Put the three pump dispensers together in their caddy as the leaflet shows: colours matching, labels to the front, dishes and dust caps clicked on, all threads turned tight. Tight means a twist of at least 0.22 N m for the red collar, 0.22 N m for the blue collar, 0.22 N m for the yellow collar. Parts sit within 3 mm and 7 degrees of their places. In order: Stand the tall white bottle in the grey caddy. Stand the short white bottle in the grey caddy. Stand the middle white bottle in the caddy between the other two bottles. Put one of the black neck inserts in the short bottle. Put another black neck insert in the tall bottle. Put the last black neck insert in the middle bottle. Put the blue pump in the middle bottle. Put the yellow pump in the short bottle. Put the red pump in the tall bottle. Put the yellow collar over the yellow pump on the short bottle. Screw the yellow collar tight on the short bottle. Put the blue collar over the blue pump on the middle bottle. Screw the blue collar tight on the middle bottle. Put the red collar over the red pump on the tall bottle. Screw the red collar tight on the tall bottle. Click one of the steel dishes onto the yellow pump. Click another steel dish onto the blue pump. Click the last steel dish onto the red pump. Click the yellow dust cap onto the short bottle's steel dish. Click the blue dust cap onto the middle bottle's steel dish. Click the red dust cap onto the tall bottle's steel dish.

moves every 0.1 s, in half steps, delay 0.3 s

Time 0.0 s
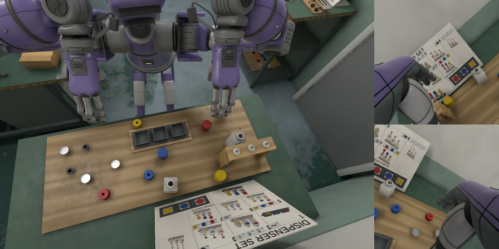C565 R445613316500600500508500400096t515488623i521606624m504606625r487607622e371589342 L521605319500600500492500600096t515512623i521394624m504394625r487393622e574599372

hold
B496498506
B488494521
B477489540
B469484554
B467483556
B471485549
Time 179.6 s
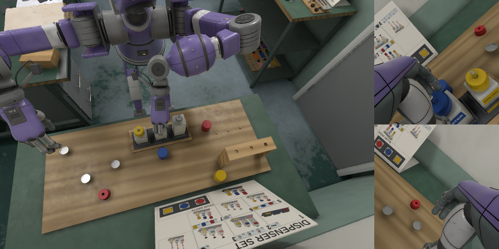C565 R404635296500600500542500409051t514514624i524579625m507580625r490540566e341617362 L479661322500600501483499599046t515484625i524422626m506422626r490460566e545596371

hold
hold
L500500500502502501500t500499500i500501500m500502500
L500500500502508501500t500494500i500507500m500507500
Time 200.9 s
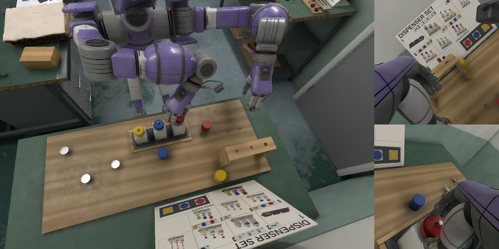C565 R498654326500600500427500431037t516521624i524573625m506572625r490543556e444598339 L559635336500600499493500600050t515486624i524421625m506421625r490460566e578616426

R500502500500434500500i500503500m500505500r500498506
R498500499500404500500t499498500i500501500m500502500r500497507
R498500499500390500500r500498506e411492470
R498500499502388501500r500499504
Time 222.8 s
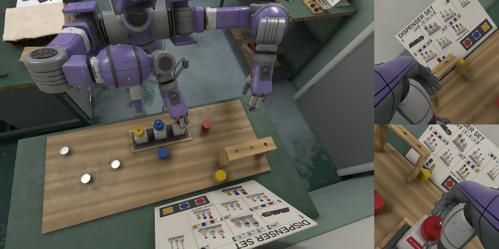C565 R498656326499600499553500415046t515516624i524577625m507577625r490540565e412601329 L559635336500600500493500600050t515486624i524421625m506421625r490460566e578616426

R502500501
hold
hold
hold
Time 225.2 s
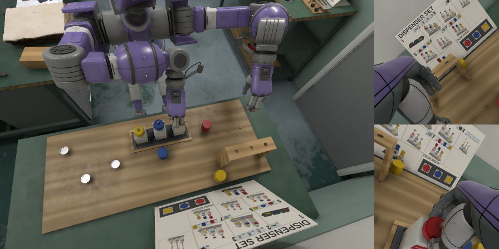C565 R498655326500600500502500400033t510522624i525568625m506571625r490541556e426598331 L559635336500600500493500600050t515486624i524421625m506421625r490460566e578616426

R498500499500500500500t499500500i500501500m499500500r500499501
Rt500499500m500501500
R500500500500500500500t501499500i500502500m500502500
Rt501499500i500502500m500502500
Rt501496500i500505500m500504500
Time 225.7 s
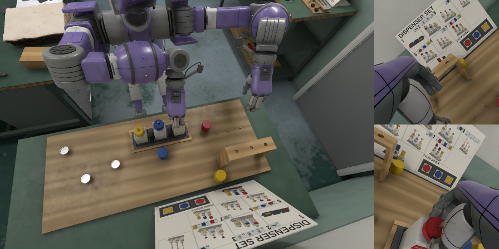C565 R498655326500600500502500400035t510521624i525569625m506572625r490542556e425598331 L559635336500600499493500600050t515486624i524421625m506421625r490460566e578616427

Rt503491500i499511500m500509500r500499504
R500498500t504491500i499511500m500509500r500498506
R498478499t503495500i499507500m501505500r500498506
R495452496i499502500r500500505
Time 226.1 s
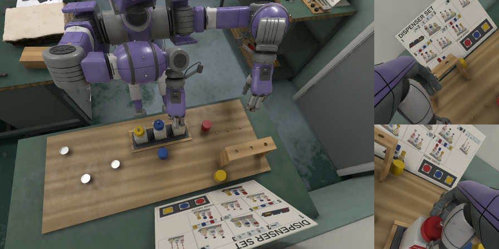C565 R498655326500600500502500400043t510517624i526574625m506576626r490542557e425598331 L559635336500600499493500600050t515486624i524421625m506421625r490460566e578616426

R470444483t501500500
R438452463e426478497
R411468447500498500500r500500501e400490494
R402482442e391500495
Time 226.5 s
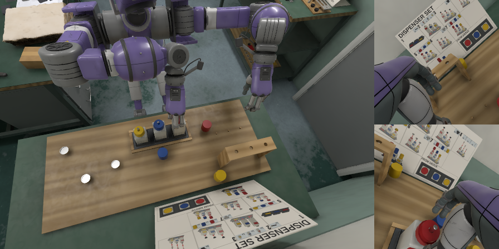C565 R498649326500600500502500400058t514510624i524583625m507583626r490540564e424597332 L559635336500600500493500600050t515486624i524421625m506421625r490460566e578616426

R400500442
R404516443
R405530441500498500500
R404538443e401538511
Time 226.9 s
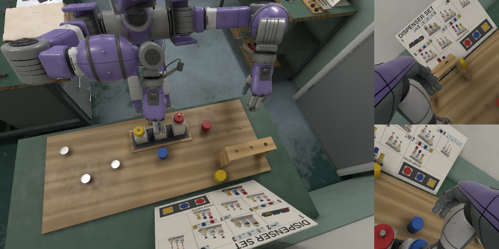C565 R480644315501600500503500400057t515511624i524583625m507583626r490540566e406594331 L559635336500600499493501600050t515486624i524421625m506421625r490460566e578616426

R407542446e410536517
R407546446499498502500e415540521
R409550447e420540525
R410552445500498500500
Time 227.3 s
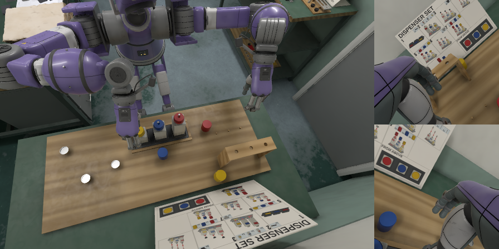C565 R460650304501600500504500400057t515511624i524583625m507583626r490540566e385601332 L559635336500600500493500600050t515486624i524421625m506421625r490460566e578616427

R411554447
R413554448500498500500
R413554448
R411556447e451534534
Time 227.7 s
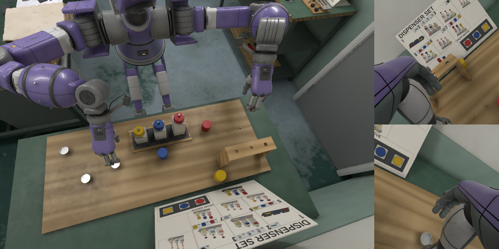C565 R441660292500600500506500400057t515511624i524583625m507583626r490540566e368610337 L559635336500600499493501600050t515486624i524421625m506421625r490460566e578616427

R415554450e460526530
R420550454498498499500e467524528
R434540462e477518521
R450532471
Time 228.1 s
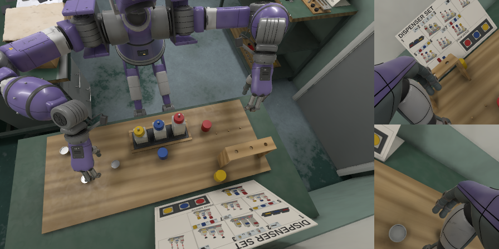C565 R423672282500600501507501400057t515511624i524583625m507583626r490540566e357618343 L559635336500600499493501600050t515486624i524421625m506421625r490460566e578616427

R475514485
R489508495
hold
hold
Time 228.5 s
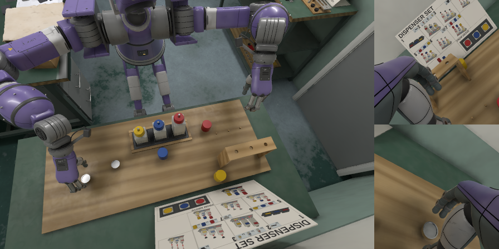C565 R411679275500600500508500400057t515511624i524583625m507583626r490540566e352622348 L559635336500600499493501600050t515486624i524421625m506421625r490460566e578616427

R503508497499498502500t500502500i500498500m500498500
R504518495t500506500i500495500m500495500
R504524495i500495500m500495500
R501522496500498500500t500505500i500495500m500494500
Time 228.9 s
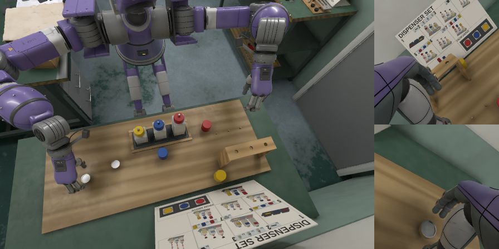C565 R410680274500600500508500400057t515511624i524583625m507583626r490540566e351622348 L559635336500600499493500600050t515486624i524421625m506421625r490460566e578616427

R501516498t500504500i500495500m500494500
R500510500t500504500i500495500m500494500
Ri500495500m500494500
Rt500504500i500495500m500494500
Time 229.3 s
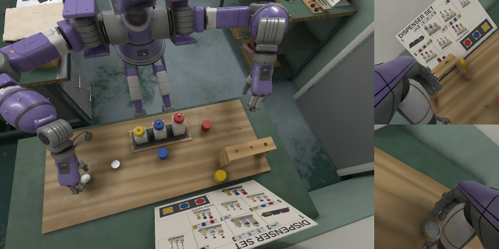C565 R411684273499600500509500400045t515517624i524576625m507576626r490540566e352623347 L559635336500600500493500600050t515486624i524421625m506421625r490460566e578616427

Ri500495500m500494500
Rt500504500i500495500m500494500
Rt500504500i500495500m500494500
R501498502t500499500i500495500m500499499
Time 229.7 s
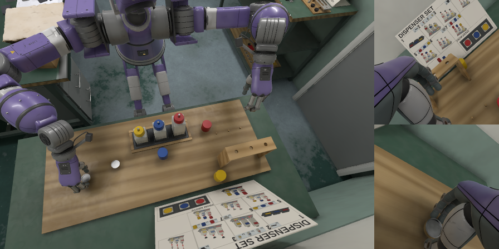C565 R411685273499600500509500400035t515520624i524571625m507569626r490540566e352624347 L559635336500600500493500600050t515486624i524421625m506421625r490460566e578616427

R510482509t500504499i499498499m500497498
R522462519t501513497i499496498m499494497r500500498
R542446535t502521495i499493498m499491497r500500497
R558442550t501516497i499494499m500493498r500500497e512474493
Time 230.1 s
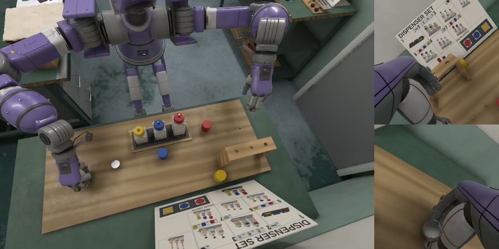C565 R411685274499600500509500400029t515521624i524565626m507565626r490540566e352624347 L559635336500600500493500600050t515486624i524421625m506421625r490460566e578616427

R567438557t501511497i499494498m500494498r500500497e518468487
R566440559502500501500t500506499i499494499m500495499r500500497e523466484
R566444559t499493504i501500502m500500503r500500504
R545464538t499493504m500500503
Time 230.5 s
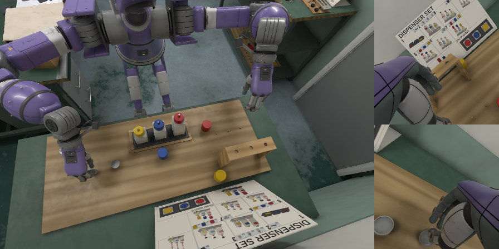C565 R420674282500600499509499400006t516538621i523559624m506557623r490540563e353621346 L559635336500600499493500600050t515486624i524421625m506421625r490460566e578616427

R518484516t499497503i501499501m500499502
Rt500503501i500495500m500495500
Rt500505500i500495500m500495500
Rt500506500i500495500
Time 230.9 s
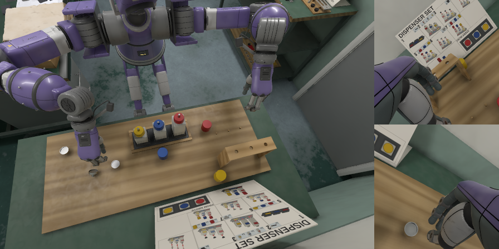C565 R431665291500600500509500400008t515534624i523558625m506556625r490540565e358615343 L559635336500600500493500600050t515486624i524421625m506421625r490460566e578616426

R500500500t500505500i500496500
Rt500501500i501502501m500499499
R500500500t499486503i501519504m499492490
Rt499469503i498537503m499487471
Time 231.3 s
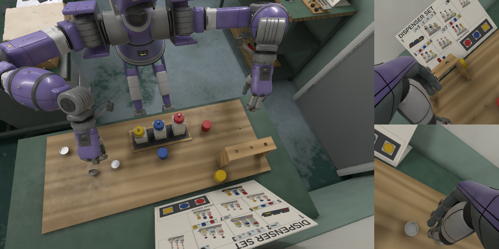C565 R431665291500600500509500400000t515539625i524552626m506551625r490540566e358615343 L559635336500600499493500600050t515486624i524421625m506421625r490460566e578616426

Rt501464501i494541499m500493458
Rt501464496i493529496m501501466
Rt501475495i495520495
Rt500486496i496511496
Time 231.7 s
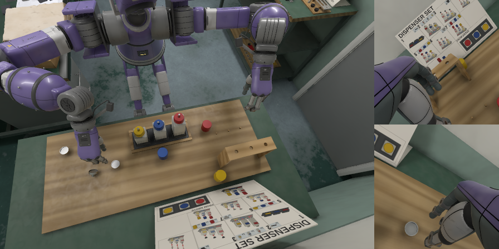C565 R431665291500600500509500400026t514519628i524580630m505538603r490540566e358615343 L559635336500600500493500600050t515486624i524421625m506421625r490460566e578616426

Ri497505498m500502496
hold
Rt499505501i499498500
R493502496500488500500t500512501i500492501
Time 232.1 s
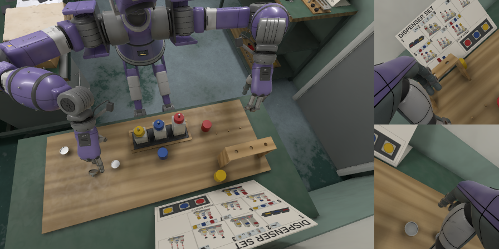C565 R431665291500600500509500400068t515490624i517604625m506542578r490540566e358615343 L559635336500600500493500600050t515486624i524421625m506421625r490460566e578616426

R486506490500474500500t500517501i500488501
R478514483500458500500t500514500i500493499
R476518481500444500500t500513500i500496498
R473522478499436498500t500513500i500494499
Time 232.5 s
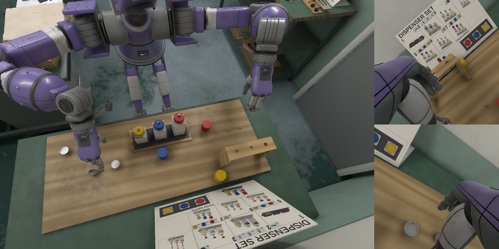C565 R430665291499600500515500401058t515497624i515595627m506544574r490540566e357615344 L559635336500600499493500600050t515486624i524421625m506421625r490460566e578616426

R475522480499434498500t500506500i500489500
R475522480499432498500t500504500i500488500
R476522481500434500500t500502500i500495500e498510501
R478522481500434500500t500498500e505508491
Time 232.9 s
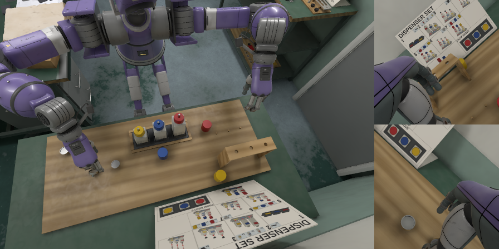C565 R426669287500600500551500414036t515514624i515586625m506544574r490540566e351619349 L559635336500600499493501600050t515486624i524421625m506421625r490460566e578616426

R480522482498432499500t500504500i500495500m500500499r500500499e516508482
R481522486500436500500t500499500i500499500m501500500r500500501e521516477
R482518484498438499500t500504500i500496500r500499500
R485518487500448500500t500501500i500501500m500500501r500500501
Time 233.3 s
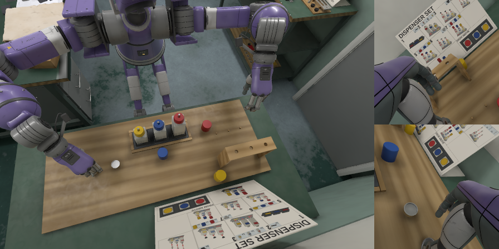C565 R421673283500600500585500447031t515515624i515579625m506544574r490540566e350622349 L559635336500600500493500600050t515486624i524421625m506421625r490460566e578616427

R490514491500460500500t500501500
R495508496500476500500i500501500
hold
Rr500500499
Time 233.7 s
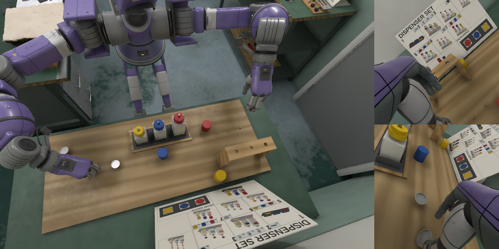C565 R417677280500600500599500484027t515518624i515576625m506544575r490540566e355625344 L559635336500600499492500600050t515486624i524421625m506421625r490460566e578616426

hold
Ri500499500
R498510499t500504500i500496500m500500499
R494524500499500502500t500501500i500499500
R494534500
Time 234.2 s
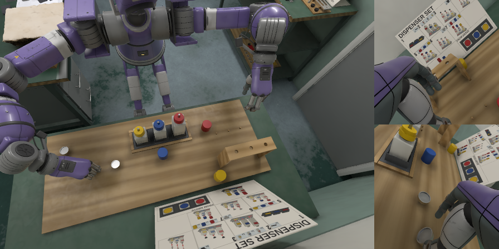C565 R417678280500600500600500491027t515518624i515576625m506544575r490540566e357626342 L559635336500600499493500600050t515486624i524421625m506421625r490460566e578616426

R496536501
R498528499t500499500
R500518500m500500501
R500508500
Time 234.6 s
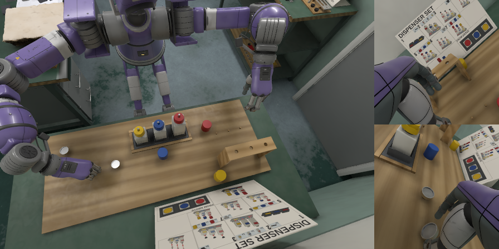C565 R416683280500600500600500491025t515519624i515575625m506544574r490540566e357628342 L559635336500600500493500600050t515486624i524421625m506421625r490460566e578616426

hold
hold
hold
Rt500504500i500496500
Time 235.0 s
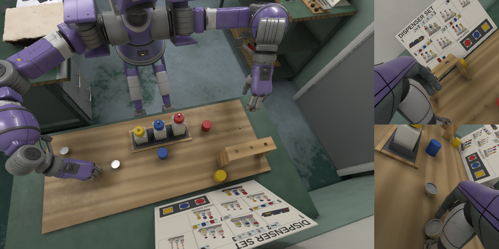C565 R416686280500600500600500491026t515518624i515575625m506543575r490540566e357629342 L559635336500600500493500600050t515486624i524421625m506421625r490460566e578616426

Rt500505500i500495500
Ri500495500
Rt500504500i500495500
Rt500504500i500495500
Ri500499500
Rt500505499i500493498m500500499
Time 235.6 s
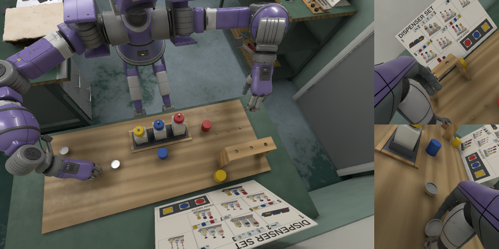C565 R416686280500600500600500491020t515523624i515571625m506543575r490540566e357630342 L559635336500600500493500600050t515486624i524421625m506421625r490460566e578616426

Rt501513497i502485496m500500497r500500497
Rt502520494i503478493
Rt501520494i503480494m500500497r500500497
R505492504502500499500t501521494i503479494m500500497r500500497
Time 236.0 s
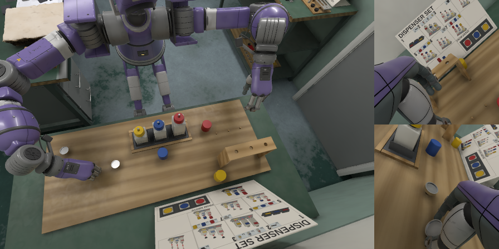C565 R416686280500600500600500491017t515524624i515569626m506543574r490540566e357630342 L559635336500600499493500600050t515486624i524421625m506421625r490460566e578616426

R514472508509500498500i503479493m500500497e509484492
R530452519520502497500m500500497r500500497
R547440532532506497500
R561434543543508496500t502521494m500500497r500501497
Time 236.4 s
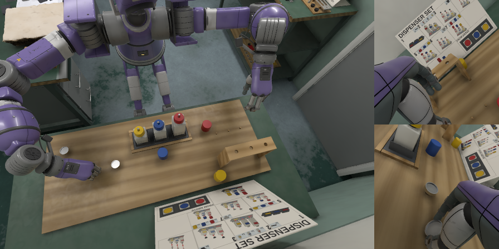C565 R416686280500600501600500491015t515526624i515567625m506544570r490540562e357629342 L559635336500600500493500600050t515486624i524421625m506421625r490460566e578616426

R569430549548508493500
R569436549548508493500m500500497r500501498e533484478
R570438552548508493500e533482480
R572440552548508491500
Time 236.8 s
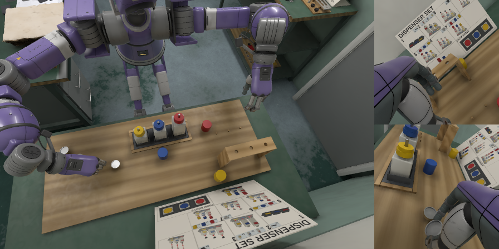C565 R425674287503598521599500488015t515525624i515567625m506544567r490541558e361625339 L559635336500600500493500600050t515486624i524421625m506421625r490460566e578616426

R574446555549510489500m500501498r500501499
R573452557549510489500
R573454557549508489500e520532487
R565464550542506491500e517546490
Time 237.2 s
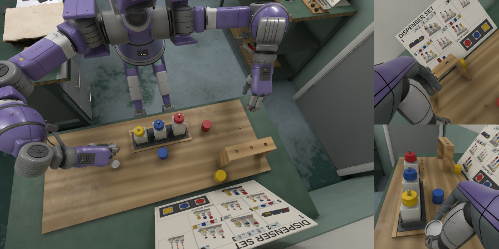C565 R440660299510585551598500482015t515525624i515567625m506544564r490542557e368622335 L559635336500600499493501600050t515486624i524421625m506421625r490460566e578616426

R550486537529506494500e510540495
R532498526516504496500e502524501
R513504512
hold
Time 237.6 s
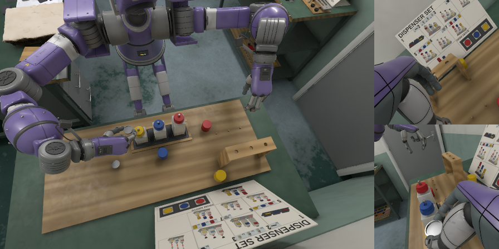C565 R455651311518563575597500476016t515525624i515567625m506545562r490542556e372628332 L559635336500600500492500600050t515486624i524421625m506421625r490460566e578616426

hold
hold
R500502500
R501504502497500503500
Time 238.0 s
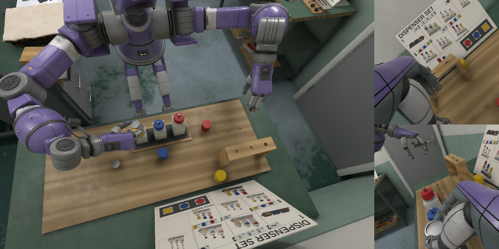C565 R459650315520558579597501475016t515525624i515567625m506545562r490543556e373631332 L559635336500600499493500600050t515486624i524421625m506421625r490460566e578616426

R503508503496500505500
R501510502
R502512501499500502500
R500512500
R500512500
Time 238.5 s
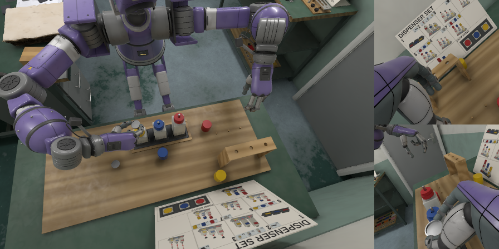C565 R459651315520559579597501475016t515525624i515567625m506545562r490542556e373630332 L559635336500600500493500600050t515486624i524421625m506421625r490460566e578616426

R500512500
R500512500
R500512500
R500514500
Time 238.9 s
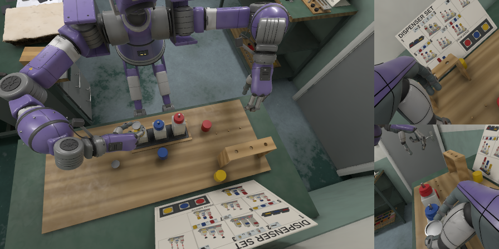C565 R459653315519559578597503475016t515525624i515567625m506545562r490542556e373631332 L559635336500600500493500600050t515486624i524421625m506421625r490460566e578616426

R500512500
R500512500
R500512500
R500510500
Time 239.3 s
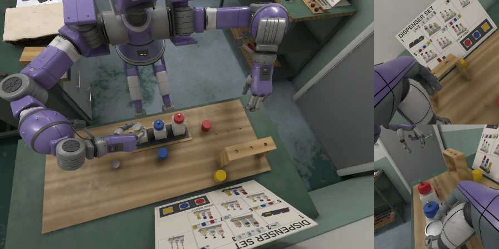C565 R459656315519559578597503475016t515525624i515567625m506545562r490542556e373632332 L559635336500600499493500600050t515486624i524421625m506421625r490460566e578616426

hold
hold
R500500500500498500500t501515496i502486496
R500500500500496500500t500504499i500496499
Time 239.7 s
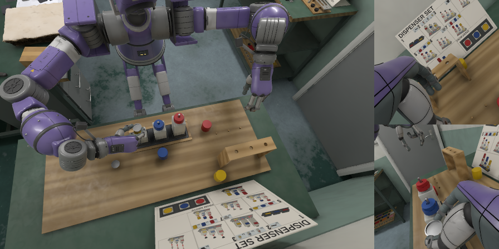C565 R459658315519559578597503475016t515525624i515567625m506545562r490542556e373634332 L559635336500600499493500600050t515486624i524421625m506421625r490460566e578616426

Rt500499500i500501500
Rt500499500i500501500
Rt500498500i501501500
Rt500498500i501502500
Rt500495500i500505500m500499502r500499502
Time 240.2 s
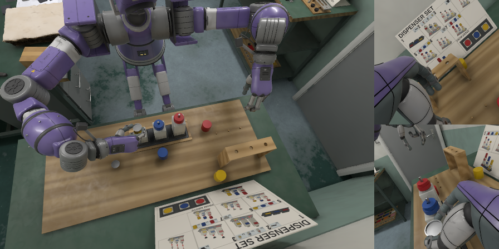C565 R459658315518559579597503476017t516525624i515568625m506545562r490542556e374634332 L559635336500600500493500600050t515486624i524421625m506421625r490460566e578616426

Rt499496500m500499506r500499505
Rm500500507r500499506
Rm500500506r500499506
Rm500500506r500499505
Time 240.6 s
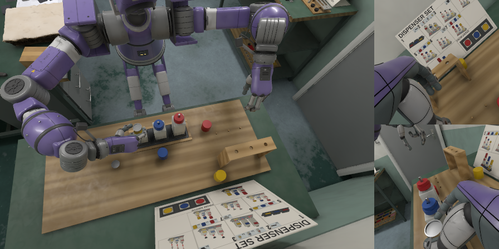C565 R459658315518559578597503476023t516520624i515573625m507544564r490542557e374634332 L559635336500600500493500600050t515486624i524421625m506421625r490460566e578616426

R500498500
R500486500494500500500r500500502
R499474502486500504500
R501474504471500508500
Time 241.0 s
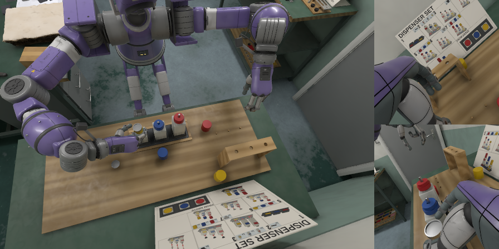C565 R459658315518559578597503476026t515519624i515575625m507543573r490540565e374634332 L559635336500600500493500600050t515486624i524421625m506421625r490460566e578616426

R502484507455500510500e478458510
R502490509445502511500e470456516
R499492510444502513500e472460517
R501492511442502512500e474460517
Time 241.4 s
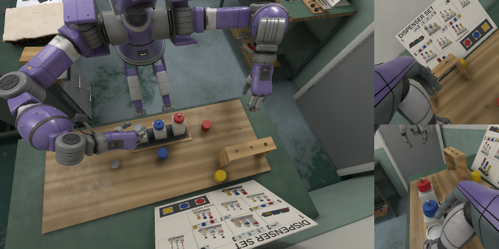C565 R459655315515571569597503476026t515519624i515575625m507544574r490540566e372630332 L559635336500600500493500600050t515486624i524421625m506421625r490460566e578616426

R501496511444500513500
R501496511447500512500
R501498511450500513500
R502500509460502509500
